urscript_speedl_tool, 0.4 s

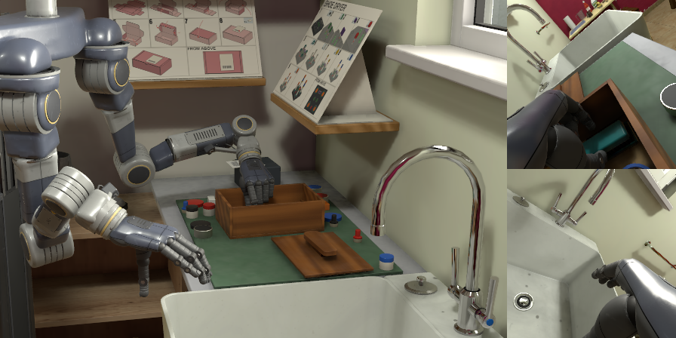R -132 566 1312, 34 94 -6, 93 -34 -14, 96, tips 15 -12 123, 21 106 124, 4 106 125, -13 107 122, -28 104 102. L 3 662 1967, 6 97 -21, -25 22 94, 20, tips 15 -22 124, 15 -69 125, 7 -45 63, -10 -43 56, -22 -42 51. Base. Camera 1557, 0 27 96, 100 -1 0

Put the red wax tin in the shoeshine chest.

speedl(in_tool([0.000, 0.000, 0.000, 0.00, 0.00, 0.00]), a=5) # right
rq_move(0) # right
set_thumb([0.000, 0.000, 0.000]) # right
set_index([0.000, 0.000, 0.000]) # right
set_middle([0.000, 0.000, 0.000]) # right
set_ring([0.000, 0.000, 0.000]) # right
set_little([0.000, 0.000, 0.000]) # right
speedl(in_tool([0.001, -0.030, -0.128, 0.00, 0.00, 0.00]), a=5) # left
rq_move(200) # left
set_thumb([0.000, 0.000, 0.000]) # left
set_index([0.000, -0.005, 0.000]) # left
set_middle([-0.002, 0.000, 0.021]) # left
set_ring([0.000, 0.003, 0.019]) # left
set_little([0.002, 0.005, 0.017]) # left
set_base([0.000, 0.000, 0.000])
